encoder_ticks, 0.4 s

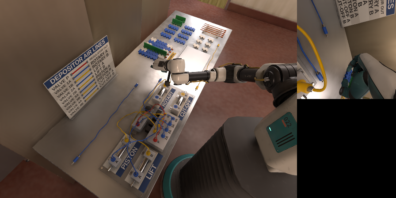R joints -9 47 105 -2 -75 26, 380 -567 943, -19 -56 -81, 94 -35 2, 12, tips 17 28 106, 18 66 108, 7 44 74, -10 40 66, -22 39 60. Torso joints 411. Base. Camera 502 201 1688, -5 -58 -81, -100 0 7
1950,2588,3242,2026,1199,2339,12,17,28,106,18,66,108,7,44,74,-10,40,66,-22,39,60,411,0,0,2048

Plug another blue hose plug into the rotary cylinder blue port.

1963,2495,3160,1959,1245,2351,12,17,28,106,17,66,108,7,44,74,-10,40,66,-21,39,60,411,0,0,2048
